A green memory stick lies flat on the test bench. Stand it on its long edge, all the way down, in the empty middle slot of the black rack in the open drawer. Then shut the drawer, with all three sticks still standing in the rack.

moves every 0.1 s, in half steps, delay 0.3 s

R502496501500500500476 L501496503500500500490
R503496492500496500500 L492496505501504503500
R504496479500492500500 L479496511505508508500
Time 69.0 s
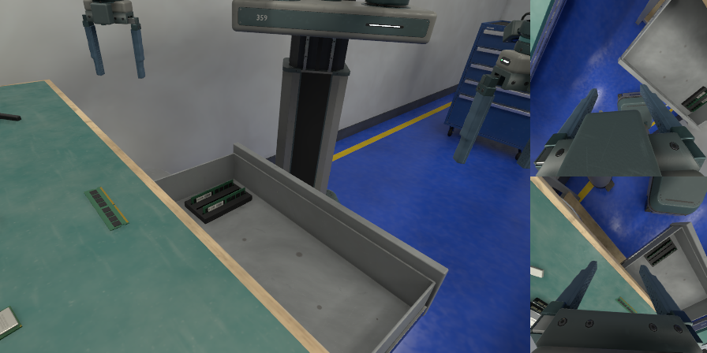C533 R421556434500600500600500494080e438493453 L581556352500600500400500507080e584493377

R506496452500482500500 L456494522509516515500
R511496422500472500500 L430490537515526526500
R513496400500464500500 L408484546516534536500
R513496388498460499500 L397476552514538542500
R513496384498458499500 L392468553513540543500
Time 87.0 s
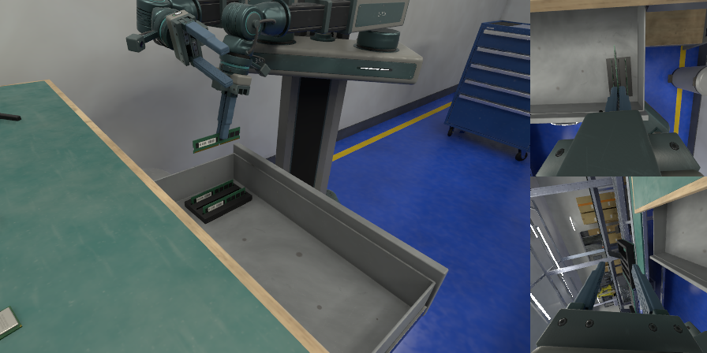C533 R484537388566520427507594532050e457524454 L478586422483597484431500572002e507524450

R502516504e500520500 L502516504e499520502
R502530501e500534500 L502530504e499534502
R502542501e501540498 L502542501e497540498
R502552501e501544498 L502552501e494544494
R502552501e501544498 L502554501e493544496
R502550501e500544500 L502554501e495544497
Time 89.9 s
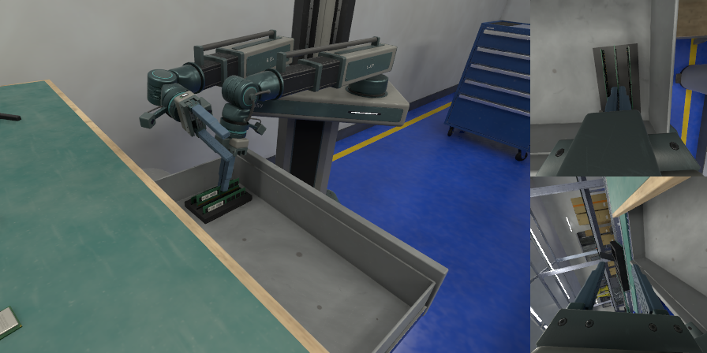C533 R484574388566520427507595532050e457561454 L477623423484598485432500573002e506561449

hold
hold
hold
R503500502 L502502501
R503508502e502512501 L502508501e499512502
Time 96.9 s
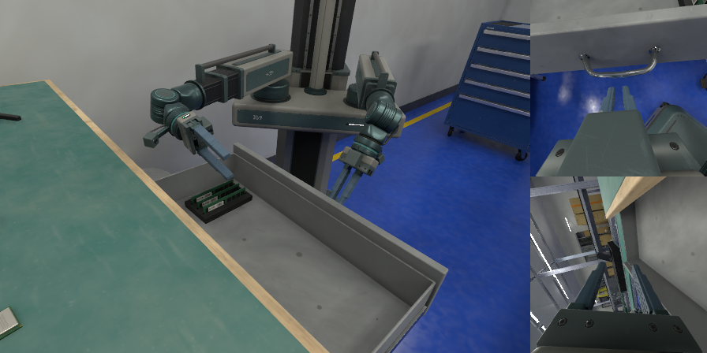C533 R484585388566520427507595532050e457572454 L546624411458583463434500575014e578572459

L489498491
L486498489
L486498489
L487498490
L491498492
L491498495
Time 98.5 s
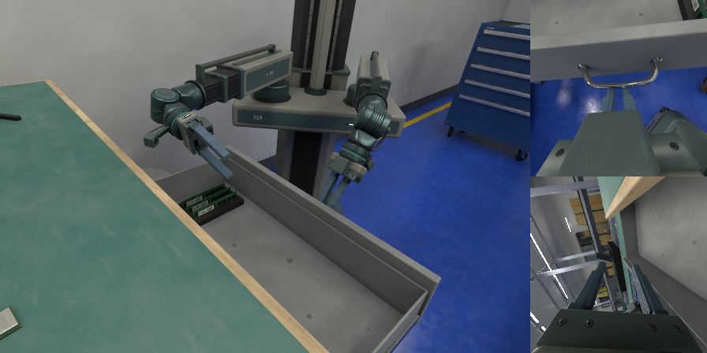C533 R484585388566520427507595532050e457572454 L536625402458583464434500575014e570572449

L439494446
L439494446
L439494446
L439494446
L439494446
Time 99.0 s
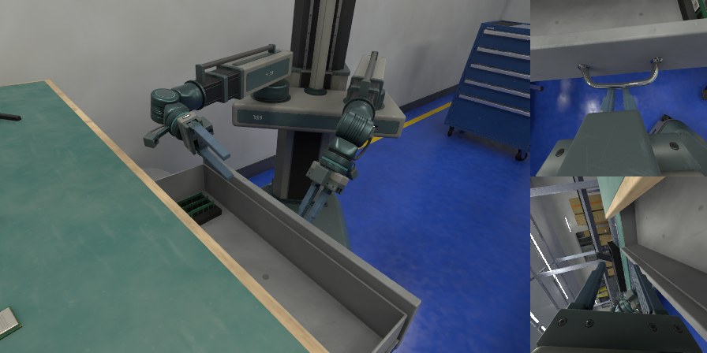C533 R484585388566520427507595532050e457572454 L523625390458583464434500575014e558572436

L439494446
L439494446
L439494446
L439494446
L439494446
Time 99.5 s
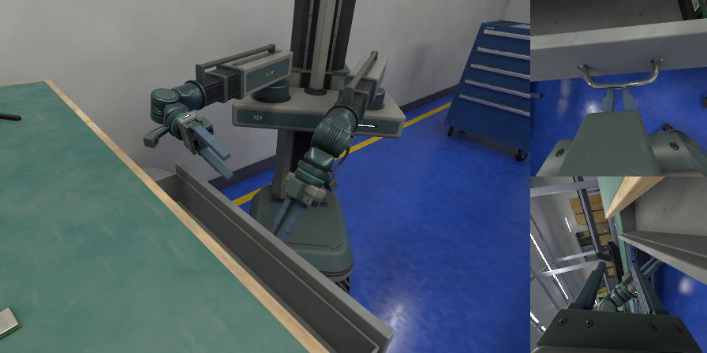C533 R484585388566520427507595532050e457572454 L509625379458583464434500575014e545572422

L441494447
L443494448
L446494450
L454494457
L459494463
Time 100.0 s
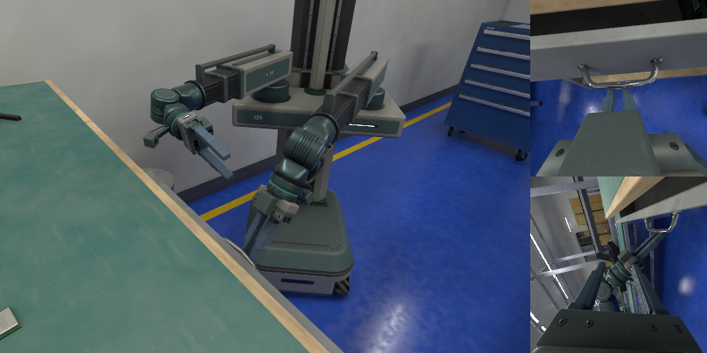C533 R484585388566520427507595532050e457572454 L493625364458583464434500575014e531572409

L468494471
L474494474
L478494479
L481494481
L483494485
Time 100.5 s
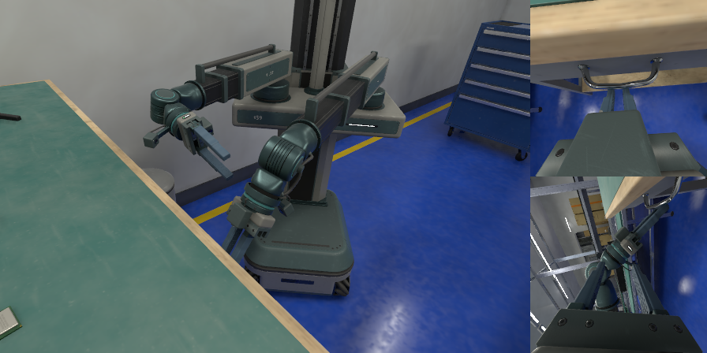C533 R484585388566520427507595532050e457572454 L482625355458583464434500575014e521572399

L488494488
L490494489
L491494492
L493494493
L494494494
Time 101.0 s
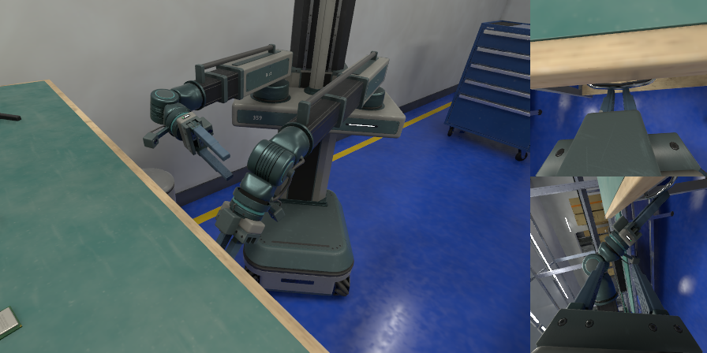C533 R484585388566520427507594532050e457572454 L478625351458583464434500575014e517572395

L494494494
L494494494
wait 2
L505494503499498502526
L518494513
L542494535
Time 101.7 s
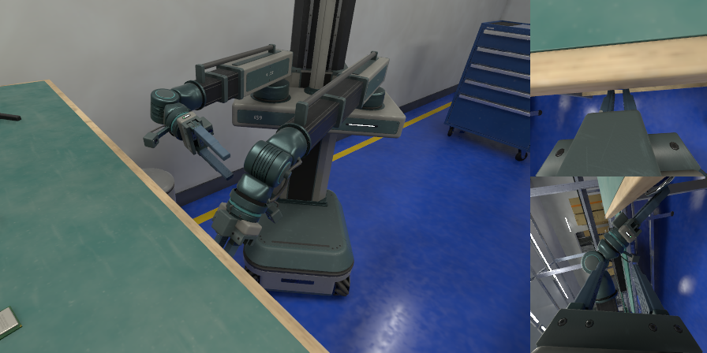C533 R484585388566520427507595532050e457572454 L477625350458583464434500575014e516572394

L557494552
R502496501 L561496557
L553496547
L538496533
L522496521
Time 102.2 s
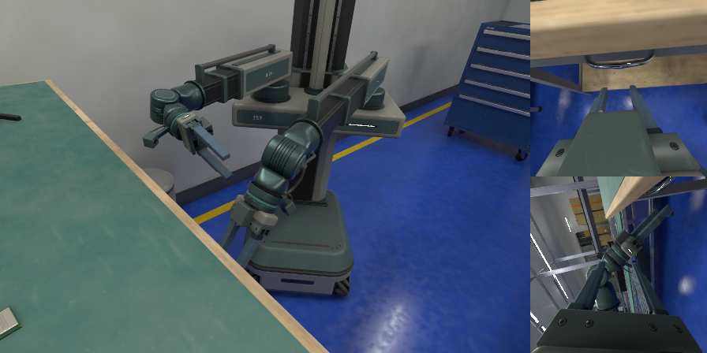C533 R484585388566520427507595532050e457572454 L485624358458583463434499575040e523572401

L510496511
hold
L502496501
hold
hold
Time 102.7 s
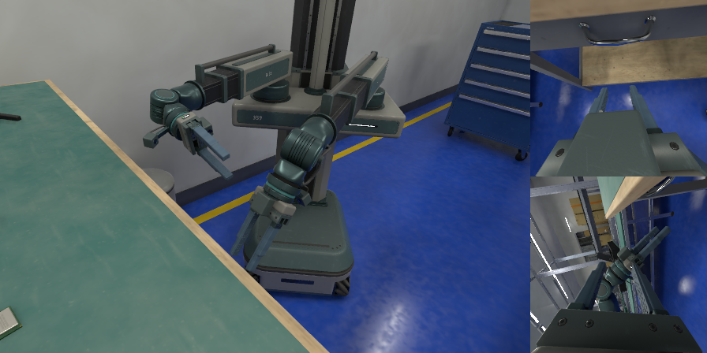C533 R484585388566520427507595532050e457572454 L493624364458583463434500575040e531572409

hold
hold
hold
hold
hold
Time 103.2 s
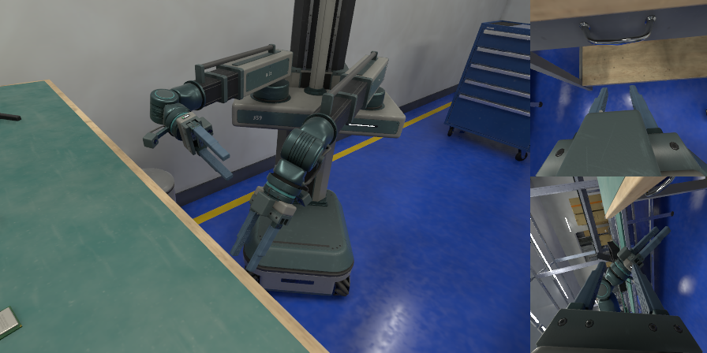C533 R484585388566520427507595532050e457572454 L493625364458583463434499575040e531572409

hold
hold
hold
hold
hold
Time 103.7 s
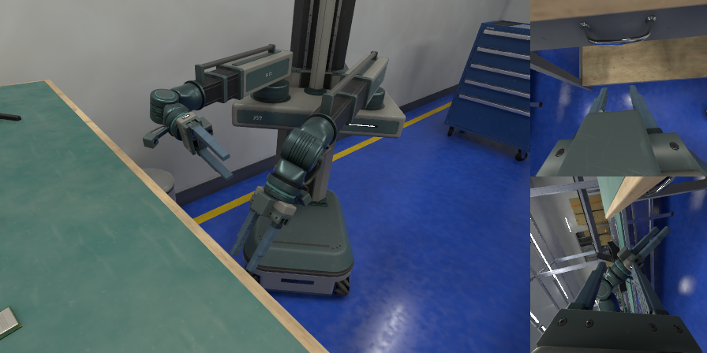C533 R484585388566520427507595532050e457572454 L493625364458583463434499575040e531572409

done
